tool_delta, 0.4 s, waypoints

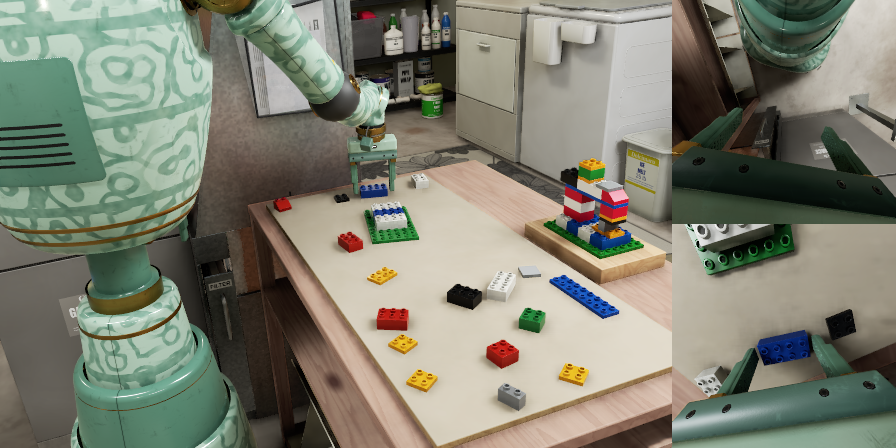R 49 537 1390, -1 100 0, -100 -1 -6, 75. L -420 532 1182, 0 100 0, -100 0 7, 110. Base. Camera 1321, -3 41 91, 100 8 0

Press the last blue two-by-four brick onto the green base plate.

R500501502500500500480 L500500500 B500500500
